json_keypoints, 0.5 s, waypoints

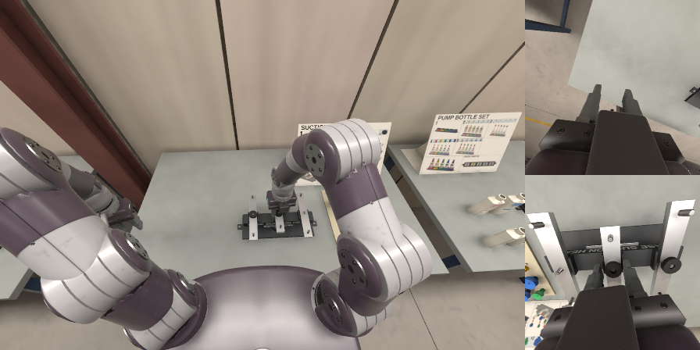R 363 -85 122, -1 0 -100, -11 99 0, 37. L 297 414 189, -1 0 -100, 30 -96 0, 40. Base. Camera 18 -2 783, 63 -3 -78, -5 -100 0
{"right": {"points": [364.3, -84.5, 241.5, 366.3, -113.1, 121.5, 359.9, -56.1, 121.5]}, "left": {"points": [298.0, 414.5, 308.9, 306.3, 385.3, 188.9, 288.4, 443.0, 188.9]}, "base": [0.0, 0.0, 0.000]}

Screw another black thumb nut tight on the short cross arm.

{"right": {"points": [364.3, -83.9, 240.9, 364.8, -102.0, 120.9, 361.1, -65.8, 121.0]}, "left": {"points": [298.0, 414.7, 308.9, 306.2, 385.5, 188.9, 288.3, 443.2, 188.8]}, "base": [-0.2, -0.1, 0.000]}
